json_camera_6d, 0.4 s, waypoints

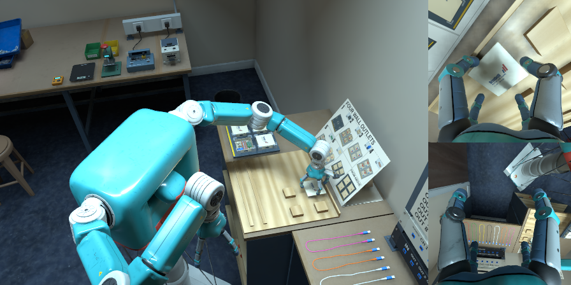R -8 263 967, 6 72 69, 47 -63 62, 126, tips 0 -73 123, 72 0 123, 0 72 123, -72 0 123. L 450 188 1639, 7 72 69, 16 68 -72, 90, tips 0 52 123, 52 0 123, 0 -52 124, -52 0 123. Base. Camera 2170, -7 -72 -69
{"right": {"position": [-0.008, 0.263, 0.967], "rotation": [-0.881, -0.286, 0.378, 0.470, -0.631, 0.617], "gripper": 0.126, "thumb": [0.000, -0.073, 0.123], "index": [0.072, 0.000, 0.123], "middle": [0.000, 0.072, 0.123], "ring": [-0.072, 0.000, 0.123]}, "left": {"position": [0.450, 0.188, 1.639], "rotation": [0.985, -0.158, 0.068, 0.159, 0.677, -0.719], "gripper": 0.090, "thumb": [0.000, 0.052, 0.123], "index": [0.052, 0.000, 0.123], "middle": [0.000, -0.052, 0.124], "ring": [-0.052, 0.000, 0.123]}, "base": [0.000, 0.000, 0.000]}

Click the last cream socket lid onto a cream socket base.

{"right": {"position": [-0.008, 0.263, 0.967], "rotation": [-0.881, -0.286, 0.378, 0.470, -0.631, 0.617], "gripper": 0.126, "thumb": [0.000, -0.073, 0.123], "index": [0.072, 0.000, 0.123], "middle": [0.000, 0.072, 0.123], "ring": [-0.072, 0.000, 0.123]}, "left": {"position": [0.449, 0.199, 1.651], "rotation": [0.985, -0.159, 0.068, 0.159, 0.677, -0.718], "gripper": 0.092, "thumb": [0.000, 0.053, 0.123], "index": [0.053, 0.000, 0.123], "middle": [0.000, -0.053, 0.124], "ring": [-0.053, 0.000, 0.124]}, "base": [0.000, 0.000, -0.001]}
